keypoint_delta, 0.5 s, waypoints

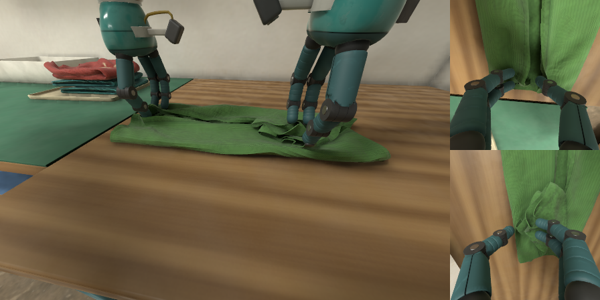R 109 87 185, 1 100 8, 15 -8 99, 34, tips 0 -26 145, 12 25 147, -12 25 147. L -145 103 295, 0 100 5, -14 5 -99, 33, tips 0 26 145, 12 -25 147, -12 -25 146. Base. Head 0 36. Camera 136, 0 58 81, 100 0 0

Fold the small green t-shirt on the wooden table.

R499499494501499505500500496t500501500i500499500m500500500 L499499494501500504500501495t500500500i500500500m500500500 B500500500 E500500
